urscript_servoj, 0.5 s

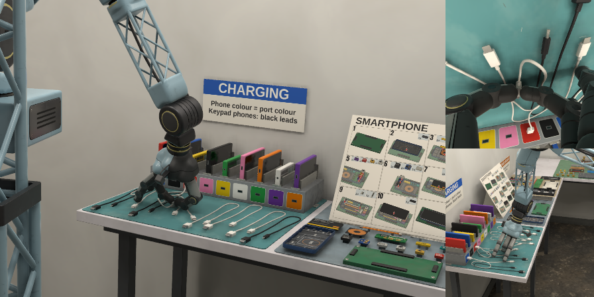R joints 2 62 -32 114 -71 -41 -10, 657 -247 11, 37 11 -92, 29 93 22, 2, tips 0 -15 157, 30 95 176, 0 10 159, -30 94 176. Torso joints 645. Camera -938 -542 495, 97 10 -20, 12 -99 5
servoj([0.0416, 1.0850, -0.5581, 1.9813, -1.2452, -0.7213, -0.1745])
rq_move(252)
set_thumb([0.000, -0.015, 0.157])
set_index([0.030, 0.095, 0.176])
set_middle([0.000, 0.010, 0.159])
set_ring([-0.030, 0.094, 0.176])
set_torso([0.645])

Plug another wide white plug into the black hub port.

servoj([0.0401, 1.0903, -0.5557, 1.9788, -1.2395, -0.7188, -0.1766])
rq_move(255)
set_thumb([0.000, -0.013, 0.156])
set_index([0.030, 0.107, 0.170])
set_middle([0.000, 0.008, 0.157])
set_ring([-0.030, 0.108, 0.169])
